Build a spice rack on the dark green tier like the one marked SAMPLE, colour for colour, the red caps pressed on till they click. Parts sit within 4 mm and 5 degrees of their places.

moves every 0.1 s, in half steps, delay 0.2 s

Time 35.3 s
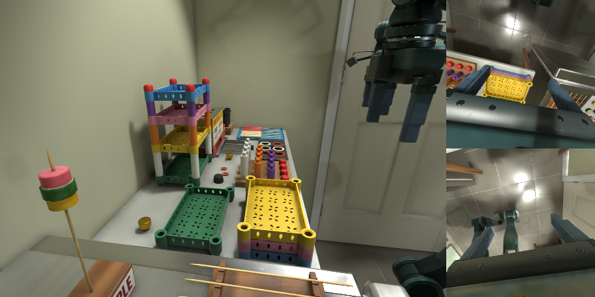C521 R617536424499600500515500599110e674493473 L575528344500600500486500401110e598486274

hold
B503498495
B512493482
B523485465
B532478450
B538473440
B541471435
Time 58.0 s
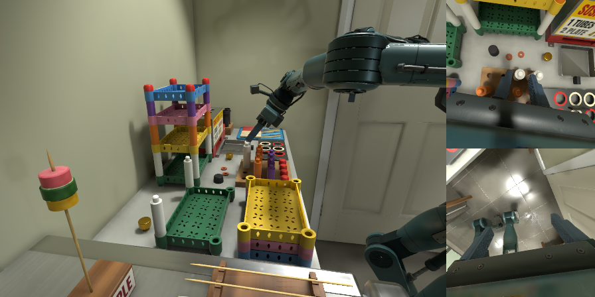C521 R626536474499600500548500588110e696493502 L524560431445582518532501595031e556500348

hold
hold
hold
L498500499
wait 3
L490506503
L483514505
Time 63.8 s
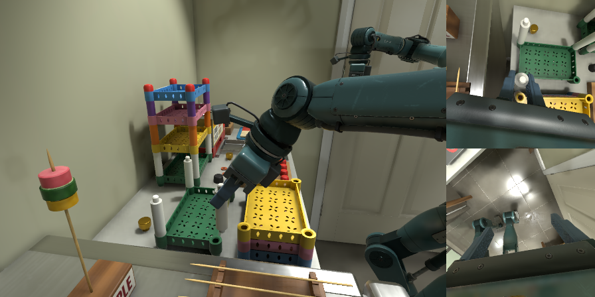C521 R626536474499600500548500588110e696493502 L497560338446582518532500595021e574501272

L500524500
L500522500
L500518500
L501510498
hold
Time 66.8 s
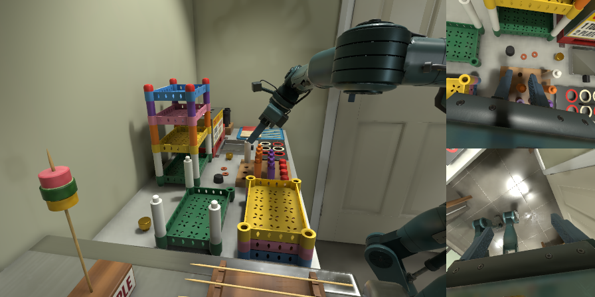C521 R626536474499600500548500588110e696493502 L524558423446582517531500595031e555499340

L506512575
L503506548
L501502522
L498500506
hold
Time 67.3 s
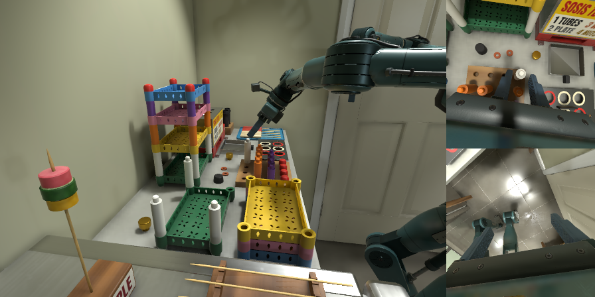C521 R626536474499600500548500588110e696493502 L526560441446582518532500595031e560502357

hold
L490506503
L482514504
L483524505
L488534504
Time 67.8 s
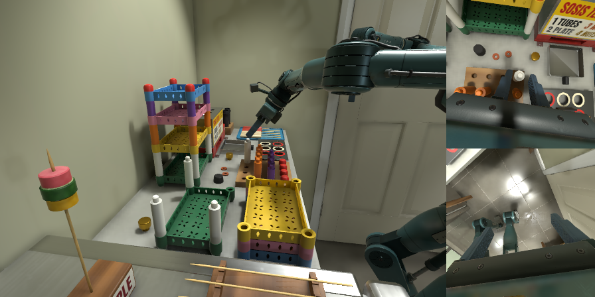C521 R626536474499600500548500588110e696493502 L524561441446582518532500595031e560503358

L492540504
L497542501
L500534500
L500522500500500500469
L500510500
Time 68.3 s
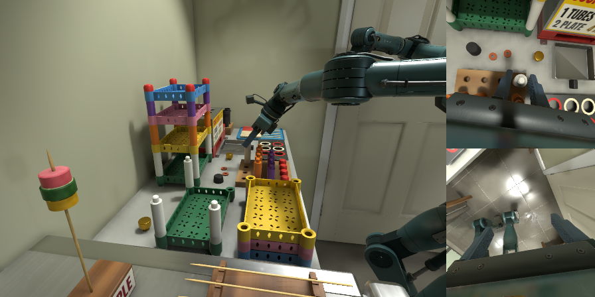C521 R626536474499600500548500588110e696493502 L522571442446582518532500595031e562509360

hold
hold
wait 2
L500496500
L500484500
L501468498
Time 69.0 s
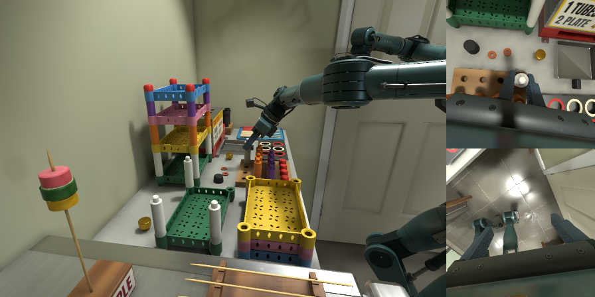C521 R626536474499600500548500588110e696493502 L522573442446582518532500595021e562509360

L499448487
L498436471
L493432444
L491436420
L490440407e476456404
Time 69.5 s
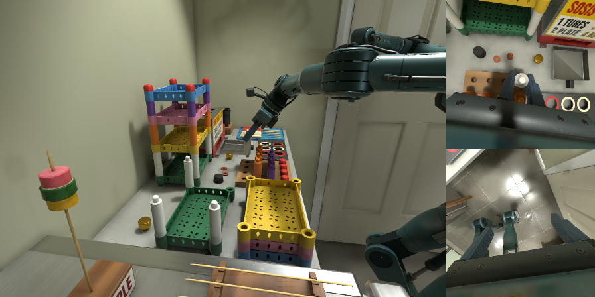C521 R626536475499600500548500588110e696493502 L522560438446582518532500595021e558501352

L489444398
L489458391
L487474386
L485494384
L487512384
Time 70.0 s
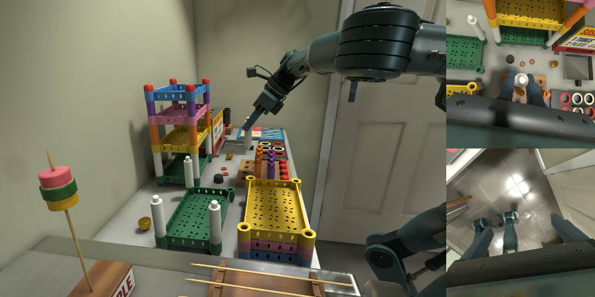C521 R626536474499600500548500588110e696492502 L519546411446582518532500595021e554493323

L488524393e519510398
L490526407e522506418
L493520433
L494514457
L498510478
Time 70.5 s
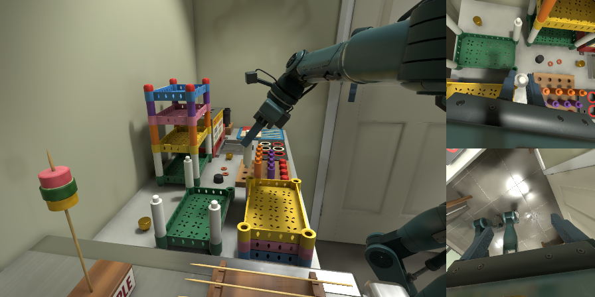C521 R626536474499600500548500588110e696493502 L516550382446582518532500595021e558496298

hold
L500500500
hold
L499500502
L491504507
L482512515
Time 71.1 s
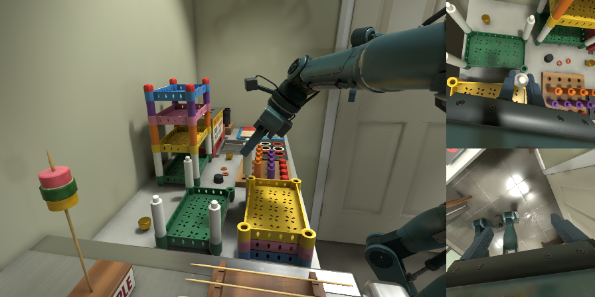C521 R626536474499600500548500588110e696493502 L515551378446582518532500595021e559496296

L469520527
L460528534
L464536534
L471542526
L484538515
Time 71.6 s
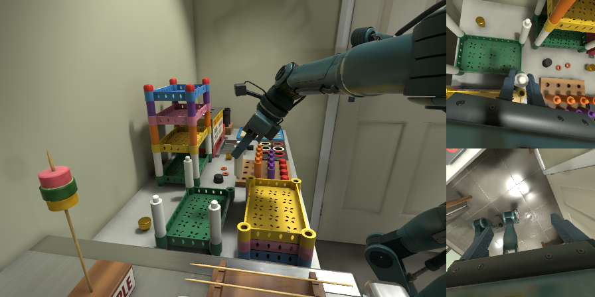C521 R626536474499600500548500588110e696493502 L508556385446582518532500595021e556499304

L493532506
L498524499
L500522500
L502520501
L502518501
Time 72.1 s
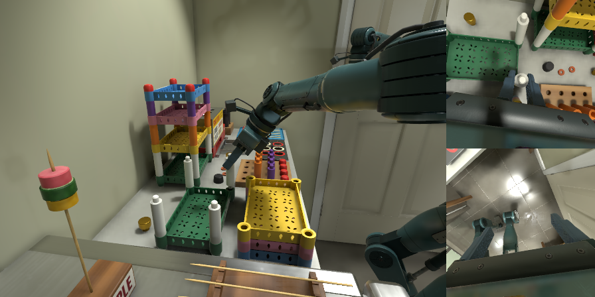C521 R626536474499600500548500588110e696493502 L505565387446582518532500595021e555503308

L500512500
hold
hold
L500502500500500500510
L500500500
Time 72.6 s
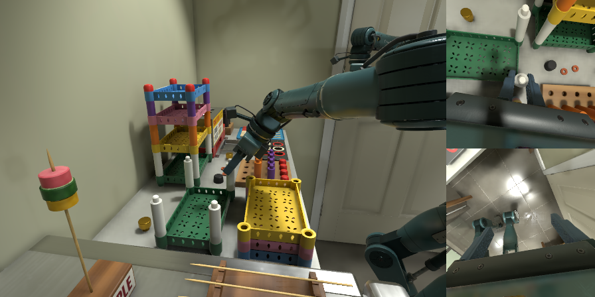C521 R626536474499600500548500588110e696493502 L505568388446582518532500595021e555504308

hold
L500496500
L508484496e500486494
L518468492e504480484
L534446483e508472473
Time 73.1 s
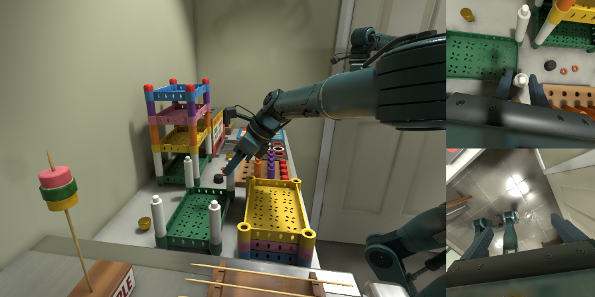C521 R626536474499600500548500588110e696492502 L506567387446582518532500595031e555503308

L545434472500500500485
L545448448500496500500
L540472425500494500500
L534502404500492500500
L528524389500490500500
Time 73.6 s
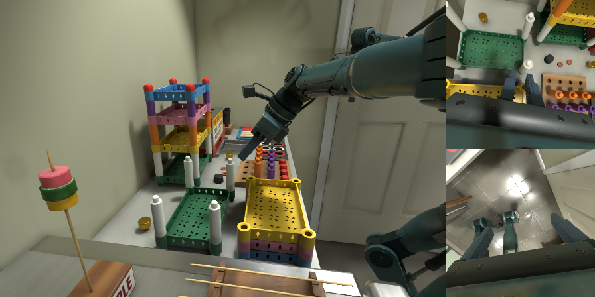C521 R626536475499600500548500588110e696493502 L516554376445582517530500596016e560498294

L529538383499490497500
L528538384499490497500
L526536390500490500500
L522530399500492500500
L517524425498494499500
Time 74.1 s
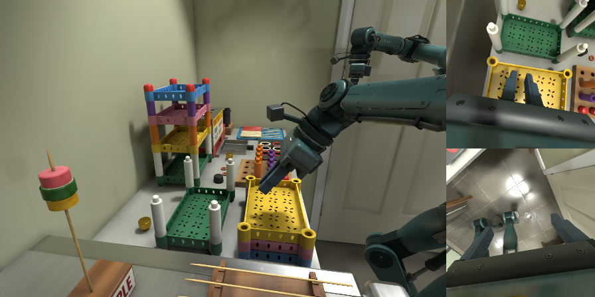C521 R626536474499600500548500588110e696493502 L524562345444582512521500598016e577503269

L511516453498496499500
L504508478500498500500
L500502494
hold
hold
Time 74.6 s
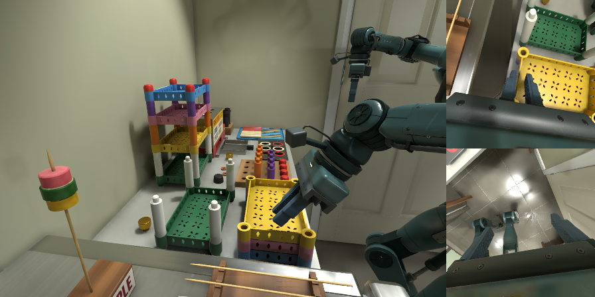C521 R626536474499600500548500588110e696493502 L527566334444582510518500598016e587504261

L494508500
L489514500
L491522501
L495526502
L497528501
L498528499
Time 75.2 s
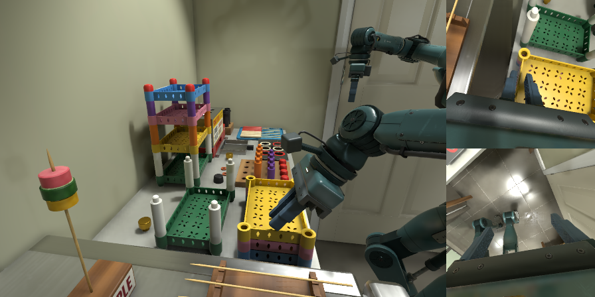C521 R626536474499600500548500588110e696493502 L525570334444582510517500598016e585504262

L500524500
L500518500
L500510500
hold
hold
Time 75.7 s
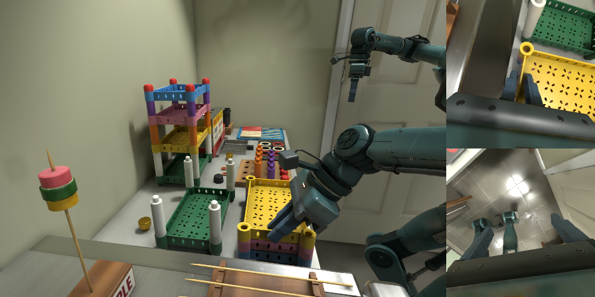C521 R626536474499600500548500588110e696493502 L525576334444582510518500598016e584505264

L500500500500500500484
hold
hold
hold
hold
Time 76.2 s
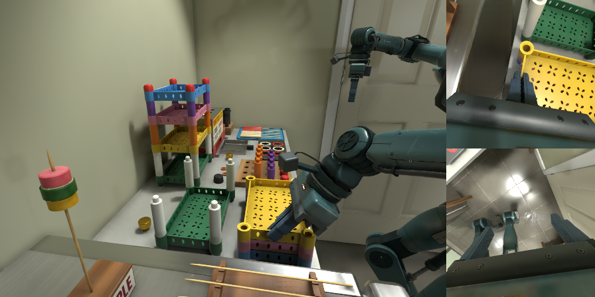C521 R626536474499600500548500588110e696493502 L525576334444582510518500598002e584505264

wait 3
L500496500
L500484500
L499466502
L492438504500500500500
L484416503
L468406505
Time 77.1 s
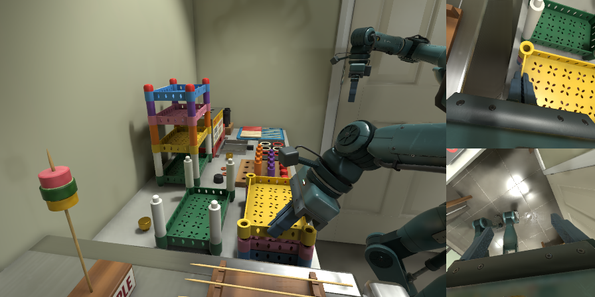C521 R626536474499600500548500588110e696493502 L525571334444582510518501598002e585504263

L452408510
Re500502500 L438428513e470480523
L429456514
L420490513
L421516511
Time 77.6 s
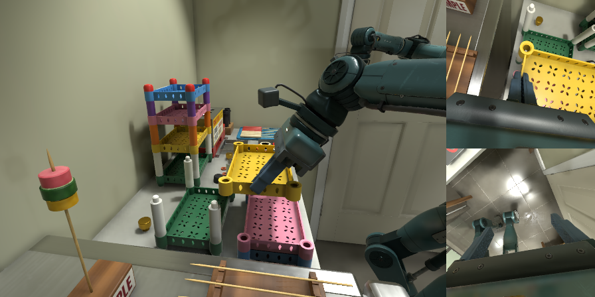C521 R626536474499600500548500588110e696493502 L512549336444582509518501598002e579500267

L439524509
L461520507
L482512502
hold
hold
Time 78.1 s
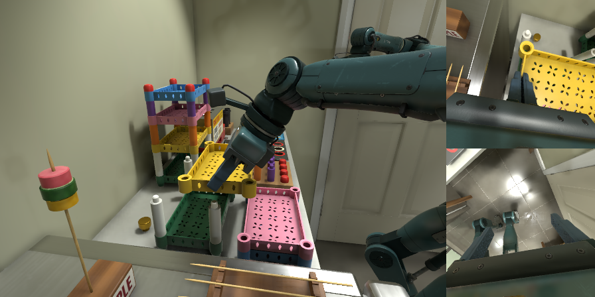C521 R626536474499600500548500588110e696493502 L496552339444582509517501598002e572500274

hold
hold
hold
L484498503502500501500
L468498505
L456500509e480492527
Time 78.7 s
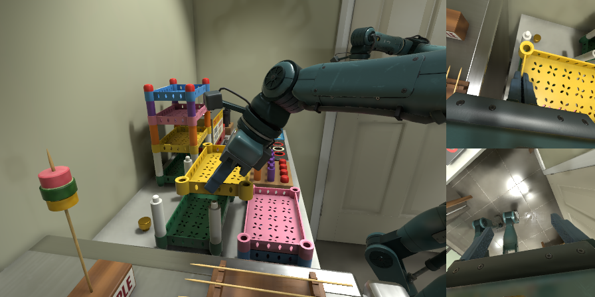C521 R626536474499600500548500588110e696493502 L495553339444582509517501598002e572500275

L451502512502500501500e475490533
L454504509
L466510506
L480512503
L489514502
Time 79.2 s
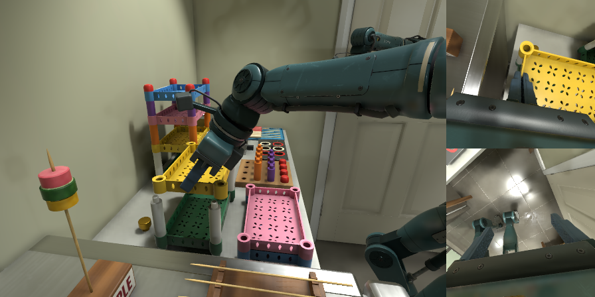C521 R626536474499600500548500588110e696493502 L483554341444582510517500598002e566499282

L497516501
L500518500
L500518500
L500518500
hold
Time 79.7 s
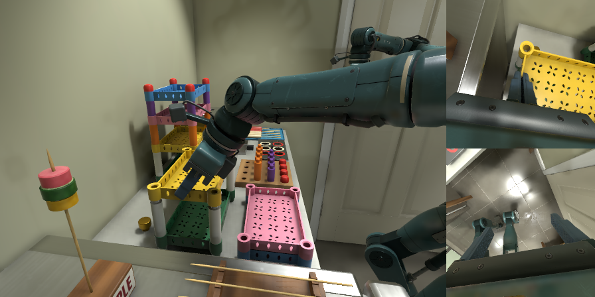C521 R626536474499600500548500588110e696493502 L482559341443582510517500598002e565501284

L502502501
hold
L500502500
L500502500500500500512
hold
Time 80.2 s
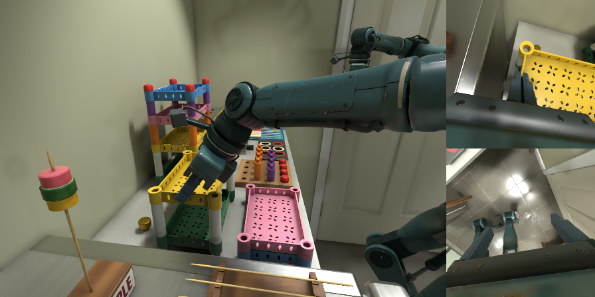C521 R626536474499600500548500588110e696493502 L482560341444582510518500598002e565501284

L498500499
hold
hold
hold
L502496501
L509484499
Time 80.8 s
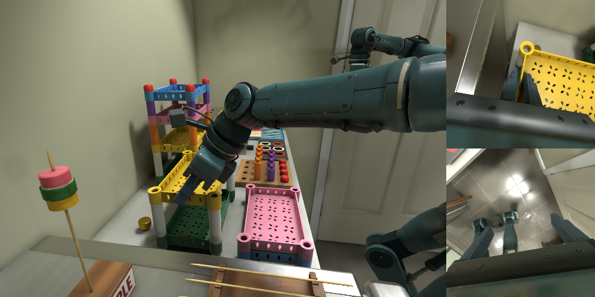C521 R626536474499600500548500588110e696493502 L482560341444582510518500598014e565501284

L518472498500500500517
L530460507
L540454519500502500500
L549466546500504500500
L554486573500504500500
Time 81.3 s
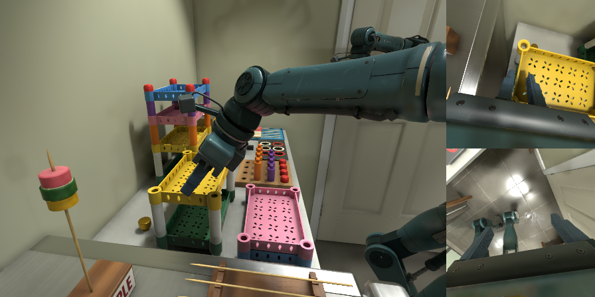C521 R626536474499600500548500588110e696493502 L488552343443582511518500598031e567499280

L560498592500506500500e479486535
L563502600499506497500e471490549
L565508601499506497500e469496555
L563516600500506500500e470494564
L563524600500506500500
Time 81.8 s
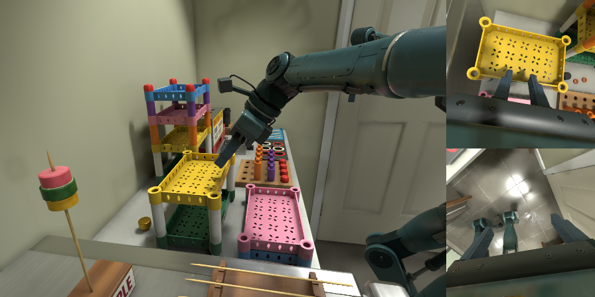C521 R626536474499600500548500588110e696492502 L504550367445582513523500597031e562497290

L563528600500506500500
L561534599500506500500
L561540595500506500500
L557540589501506498500
L550536578501506498500e490516578
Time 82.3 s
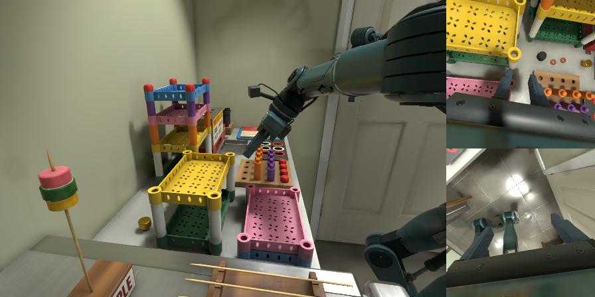C521 R626536474499600500548500588110e696493502 L521559394445582516528501596031e554499312

L536526558500504500500e496510558
L525518537e499506538
L513510518500502500500
hold
hold
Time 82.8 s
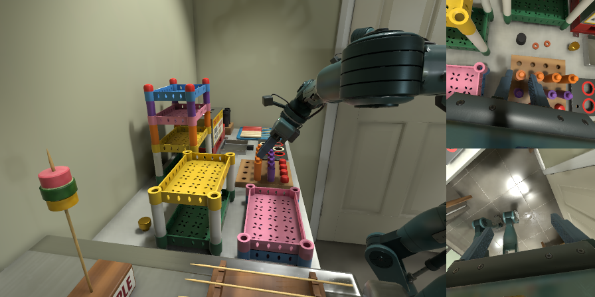C521 R626536475499600500548500588110e696493502 L530565408446582517531501595031e553502326

hold
L490506503
L483514506
L483526505
L488534504
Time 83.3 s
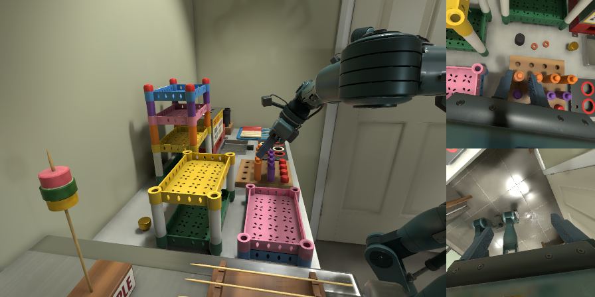C521 R626536474499600500548500588110e696493502 L528566409446582517532501595031e553503327

L495540502
L497540501
L500534500
L500522500500500500469
L500510500
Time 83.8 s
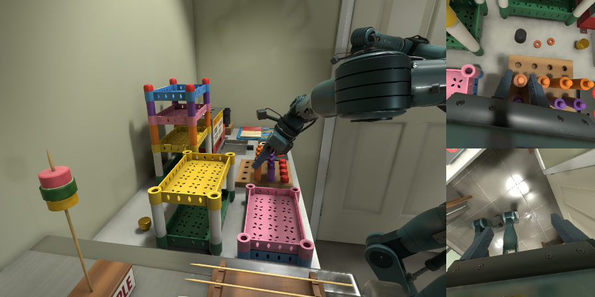C521 R626536474499600500548500588110e696493502 L527576409446582517532501595031e553508328

L500502500
hold
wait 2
L500496500
L500484500
L498466499
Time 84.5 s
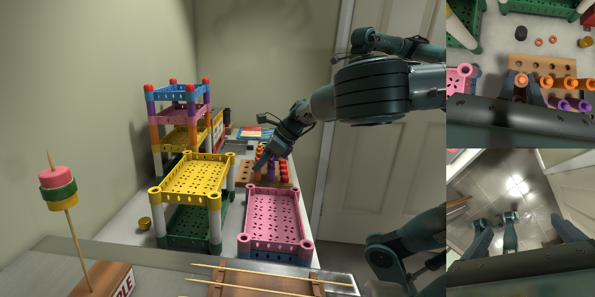C521 R626536474499600500548500588110e696493502 L527578409446582517532501595021e553509328

L489440494e497464484
L477422487e499454480
L457412478e501452468
L440410467
L431414462
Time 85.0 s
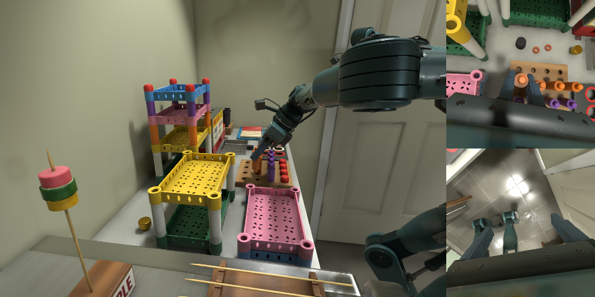C521 R626536475499600500548500588110e696493502 L523563407446582518532501595021e553499324

L424418459
L414434455
L407450451
L410470450
L417484454
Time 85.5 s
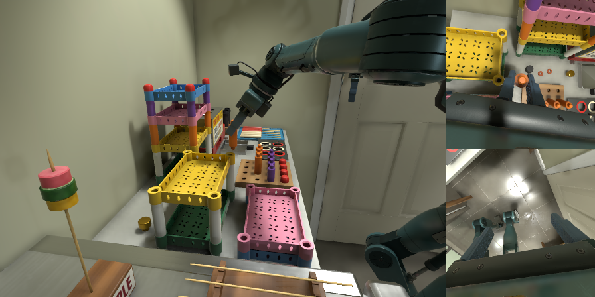C521 R626536474499600500548500588110e696493502 L502542396446582518532501595021e555493315

L436494466
L459498478
L481500489
hold
hold
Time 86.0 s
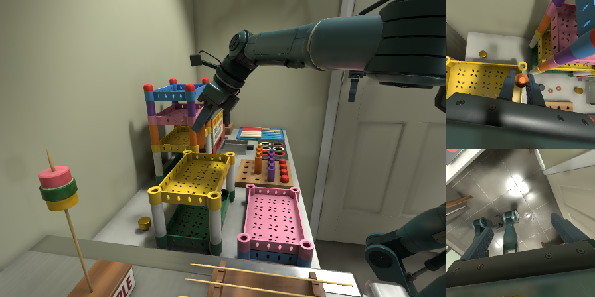C521 R626536474499600500548500588110e696493502 L485539387446582518532501595021e555494314

hold
hold
L486500510
L472502519
L466506528
L466510528502500501500
